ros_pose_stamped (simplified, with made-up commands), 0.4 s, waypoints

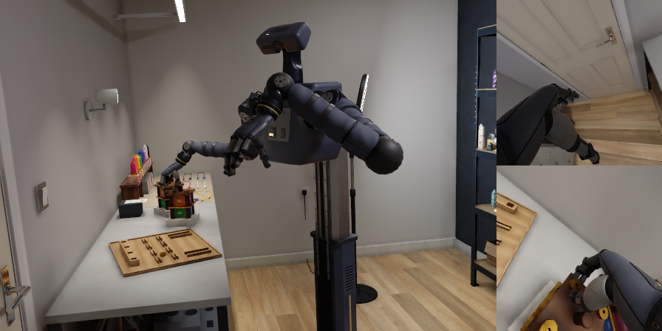R 227 -759 179, 0 0 -100, 90 -44 1, 18, tips 15 31 124, 24 64 125, 7 64 125, -10 40 60, -21 40 54. L 457 320 435, 0 0 -100, -100 0 0, 96, tips 15 12 123, 21 -106 124, 4 -106 125, -13 -107 122, -28 -104 102. Base. Camera 1071 1307 625, -52 -84 -16, -84 54 -6
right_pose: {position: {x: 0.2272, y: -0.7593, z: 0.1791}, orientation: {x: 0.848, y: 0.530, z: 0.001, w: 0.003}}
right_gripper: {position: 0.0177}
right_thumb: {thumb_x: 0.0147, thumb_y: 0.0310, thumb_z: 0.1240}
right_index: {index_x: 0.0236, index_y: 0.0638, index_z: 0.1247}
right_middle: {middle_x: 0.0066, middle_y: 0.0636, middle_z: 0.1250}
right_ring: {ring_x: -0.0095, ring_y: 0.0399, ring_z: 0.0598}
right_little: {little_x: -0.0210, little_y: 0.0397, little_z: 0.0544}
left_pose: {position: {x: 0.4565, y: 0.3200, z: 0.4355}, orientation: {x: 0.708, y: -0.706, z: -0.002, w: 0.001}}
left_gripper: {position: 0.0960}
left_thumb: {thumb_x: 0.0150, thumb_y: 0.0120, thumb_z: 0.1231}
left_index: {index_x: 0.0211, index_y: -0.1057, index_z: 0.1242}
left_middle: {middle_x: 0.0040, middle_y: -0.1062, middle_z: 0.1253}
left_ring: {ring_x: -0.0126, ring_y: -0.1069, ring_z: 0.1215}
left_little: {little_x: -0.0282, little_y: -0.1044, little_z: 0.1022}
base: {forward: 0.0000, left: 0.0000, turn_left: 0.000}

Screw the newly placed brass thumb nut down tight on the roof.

right_pose: {position: {x: 0.2276, y: -0.7580, z: 0.1779}, orientation: {x: 0.984, y: 0.180, z: 0.001, w: 0.007}}
right_gripper: {position: 0.0031}
right_thumb: {thumb_x: 0.0159, thumb_y: 0.0422, thumb_z: 0.1208}
right_index: {index_x: 0.0226, index_y: 0.0589, index_z: 0.1233}
right_middle: {middle_x: 0.0065, middle_y: 0.0580, middle_z: 0.1233}
right_ring: {ring_x: -0.0095, ring_y: 0.0409, ring_z: 0.0568}
right_little: {little_x: -0.0210, little_y: 0.0407, little_z: 0.0524}
left_pose: {position: {x: 0.4569, y: 0.3195, z: 0.4355}, orientation: {x: 0.708, y: -0.707, z: -0.002, w: 0.001}}
